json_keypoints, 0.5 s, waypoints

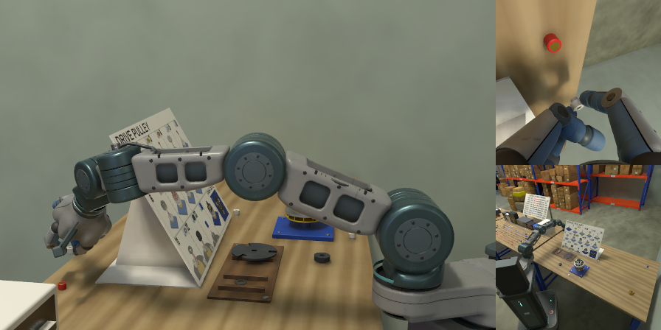R 567 -620 63, -2 -71 -71, -1 -71 71, 53, tips 0 29 121, 16 0 160, 0 100 154, -16 0 160. Base. Camera 952 494 473, -59 -78 -21, -80 60 1
{"arm": {"points": [568.4, -535.4, 148.4, 567.0, -594.3, 37.7, 566.0, -645.8, 89.1], "thumb": [0.0, 28.7, 120.7], "index": [16.0, 0.0, 160.1], "middle": [0.0, 100.4, 154.2], "ring": [-16.4, 0.0, 160.2]}, "base": [0.0, 0.0, 0.000]}

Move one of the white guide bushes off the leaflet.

{"arm": {"points": [559.3, -415.1, 201.9, 553.2, -473.9, 91.4, 548.3, -525.0, 142.7], "thumb": [0.0, 28.7, 120.6], "index": [11.2, 0.0, 158.3], "middle": [0.0, 100.5, 154.3], "ring": [-10.6, 0.0, 157.8]}, "base": [0.1, 0.0, 0.000]}
